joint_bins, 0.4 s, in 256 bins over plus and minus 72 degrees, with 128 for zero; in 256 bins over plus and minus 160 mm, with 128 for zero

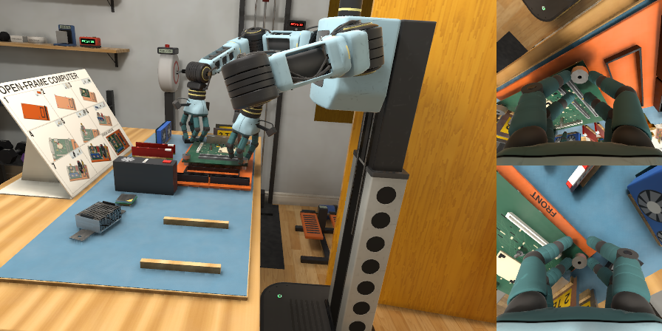R joints 92 35 -111 93 -91 65 -78, 503 -129 57, 6 6 -100, 72 -69 0, 18, tips 19 -17 131, 19 18 131, -19 19 132, -19 -19 131. L joints 75 35 -100 130 57 -80 -20, 330 45 59, 18 -10 -98, 49 87 0, 21, tips 19 19 131, 19 -18 132, -19 -15 131, -19 15 131. Torso joints 748. Base. Camera 289 1030 396, 1 -94 -35, -100 -4 6

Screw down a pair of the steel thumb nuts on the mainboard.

128 128 128 128 123 132 204 4 128 133 125 128 119 125 128 120 124 128 137 124 137 132 122 126 144 147 48 9 128 124 125 128 137 124 128 136 124 128 120 124 128 128 128 128
